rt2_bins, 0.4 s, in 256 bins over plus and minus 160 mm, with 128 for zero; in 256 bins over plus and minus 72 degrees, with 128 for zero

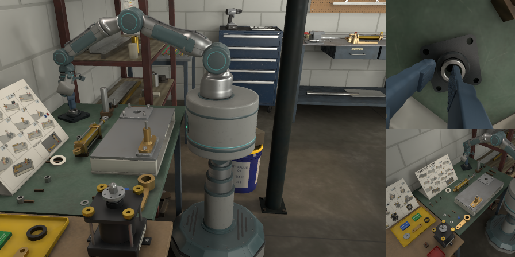R 748 20 879, -1 0 -100, -55 84 0, 28. Base. Camera -32 1458 1441, 11 -91 -41, -99 -12 0

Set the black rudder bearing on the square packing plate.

0 128 128 121 128 128 128 176 128 128 128
